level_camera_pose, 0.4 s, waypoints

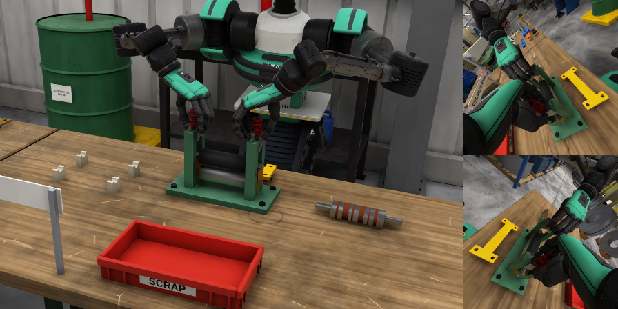R -74 467 1233, 1 100 -2, 93 -2 -36, 25, tips 15 28 124, 21 68 125, 4 69 125, -13 78 121, -27 83 110. L 76 463 1181, -1 100 4, 94 2 -34, 25, tips 14 -29 124, 21 -69 125, 4 -69 126, -13 -78 122, -27 -83 109. Base. Camera 637, 1 40 92, 100 -3 0
R481617558501600498593498464025t500500500i500500500m500500500r500500500l500500500 L519616545499600504594502466025t500500500i500500500m500500500r500500500l500500500 B500500500

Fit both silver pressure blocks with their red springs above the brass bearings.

R482628558501600498593498464010t503529488i500482494m500488496 L519627545499600504594503466010t503470488i499518495m500511496r501500500l500501500
